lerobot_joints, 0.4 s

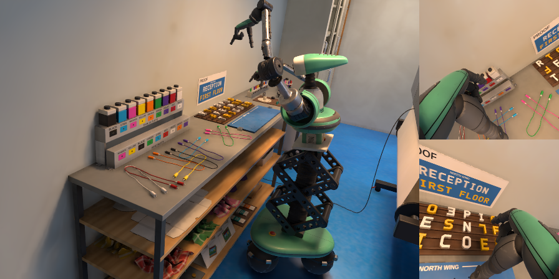R joints 48 84 -12 127 64 -83 65, 490 -339 227, 24 11 -96, 89 -42 17, 72, tips 15 -12 123, 15 106 124, 6 43 74, -10 40 66, -21 39 60. L joints 155 36 -79 70 97 -115 36, 425 206 550, 0 0 -100, -100 0 0, 72, tips 15 12 123, 15 -106 124, 6 -44 75, -10 -40 66, -21 -39 60. Torso joints 204. Base. Camera -237 1917 756, 39 -84 -39, -89 -45 9
{"right_j1.pos": 48.2, "right_j2.pos": 83.7, "right_j3.pos": -12.3, "right_j4.pos": 127.2, "right_j5.pos": 64.2, "right_j6.pos": -83.0, "right_j7.pos": 64.8, "right_grip.pos": 75, "right_thumb_x.pos": 15.1, "right_thumb_y.pos": -12.3, "right_thumb_z.pos": 123.0, "right_index_x.pos": 15.4, "right_index_y.pos": 105.5, "right_index_z.pos": 123.8, "right_middle_x.pos": 6.0, "right_middle_y.pos": 43.3, "right_middle_z.pos": 73.9, "right_ring_x.pos": -9.7, "right_ring_y.pos": 39.8, "right_ring_z.pos": 66.3, "right_little_x.pos": -21.5, "right_little_y.pos": 39.0, "right_little_z.pos": 59.9, "left_j1.pos": 154.8, "left_j2.pos": 36.5, "left_j3.pos": -79.3, "left_j4.pos": 69.6, "left_j5.pos": 96.8, "left_j6.pos": -114.9, "left_j7.pos": 36.0, "left_grip.pos": 75, "left_thumb_x.pos": 15.1, "left_thumb_y.pos": 12.3, "left_thumb_z.pos": 123.0, "left_index_x.pos": 15.4, "left_index_y.pos": -105.6, "left_index_z.pos": 123.8, "left_middle_x.pos": 6.0, "left_middle_y.pos": -43.8, "left_middle_z.pos": 74.7, "left_ring_x.pos": -9.7, "left_ring_y.pos": -39.8, "left_ring_z.pos": 66.1, "left_little_x.pos": -21.5, "left_little_y.pos": -39.0, "left_little_z.pos": 59.9, "t1.pos": 204.3, "forward.pos": 0.0, "left.pos": 0.0, "turn_left.pos": 0.0}

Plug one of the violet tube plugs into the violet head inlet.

{"right_j1.pos": 48.4, "right_j2.pos": 83.4, "right_j3.pos": -12.3, "right_j4.pos": 127.2, "right_j5.pos": 64.1, "right_j6.pos": -83.2, "right_j7.pos": 64.7, "right_grip.pos": 52, "right_thumb_x.pos": 15.2, "right_thumb_y.pos": 3.3, "right_thumb_z.pos": 124.1, "right_index_x.pos": 15.4, "right_index_y.pos": 89.8, "right_index_z.pos": 123.9, "right_middle_x.pos": 6.0, "right_middle_y.pos": 43.3, "right_middle_z.pos": 73.8, "right_ring_x.pos": -9.8, "right_ring_y.pos": 39.8, "right_ring_z.pos": 66.1, "right_little_x.pos": -21.3, "right_little_y.pos": 39.0, "right_little_z.pos": 59.9, "left_j1.pos": 150.6, "left_j2.pos": 44.8, "left_j3.pos": -80.0, "left_j4.pos": 80.2, "left_j5.pos": 94.7, "left_j6.pos": -112.6, "left_j7.pos": 43.7, "left_grip.pos": 53, "left_thumb_x.pos": 15.3, "left_thumb_y.pos": -3.3, "left_thumb_z.pos": 124.1, "left_index_x.pos": 15.4, "left_index_y.pos": -89.8, "left_index_z.pos": 123.9, "left_middle_x.pos": 6.0, "left_middle_y.pos": -44.0, "left_middle_z.pos": 74.8, "left_ring_x.pos": -9.8, "left_ring_y.pos": -39.9, "left_ring_z.pos": 65.9, "left_little_x.pos": -21.3, "left_little_y.pos": -39.0, "left_little_z.pos": 59.9, "t1.pos": 204.3, "forward.pos": -0.1, "left.pos": 0.2, "turn_left.pos": 0.0}
